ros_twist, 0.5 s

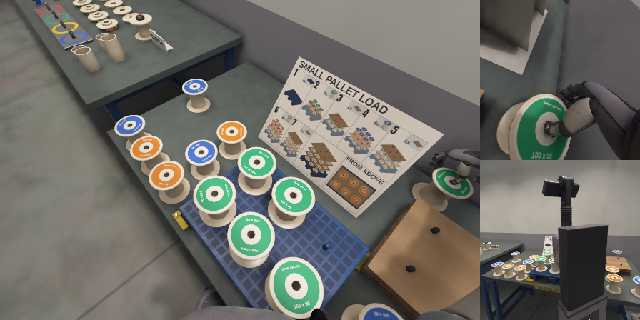R 492 -562 87, -10 -5 -99, 96 26 -11, 49, tips 13 8 104, 17 70 105, 4 70 105, -10 70 102. Base. Camera 122 2 635, 57 4 -82, 7 -100 0

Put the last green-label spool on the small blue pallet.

twist: {linear: {x: 0.000, y: 0.000, z: 0.000}, angular: {x: 0.00, y: 0.00, z: 0.00}}
gripper: {position: 0.039}
thumb: {thumb_x: 0.000, thumb_y: -0.007, thumb_z: 0.000}
index: {index_x: 0.000, index_y: -0.012, index_z: 0.000}
middle: {middle_x: 0.000, middle_y: -0.012, middle_z: 0.001}
ring: {ring_x: 0.000, ring_y: -0.012, ring_z: 0.000}
cmd_vel: {linear: {x: 0.000, y: 0.000}, angular: {z: 0.000}}
